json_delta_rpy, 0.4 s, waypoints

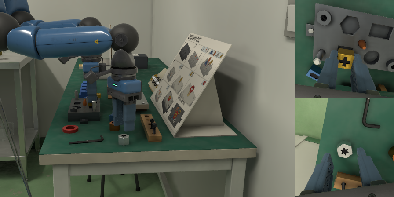R 537 -317 57, 1 0 -100, -46 89 0, 42. L 445 -68 63, 1 0 -100, -1 100 0, 25. Base. Camera 489 -1188 361, 12 96 -26, 99 -12 2

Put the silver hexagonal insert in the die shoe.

{"right": {"position": {"x": 0.1, "y": 0.4, "z": 0.2}, "rotation": {"roll": 0.1, "pitch": 0.1, "yaw": 0.0}}, "left": {"position": {"x": 0.7, "y": -1.2, "z": -3.4}, "rotation": {"roll": 0.1, "pitch": 0.0, "yaw": -0.1}, "grip": 0.01}}
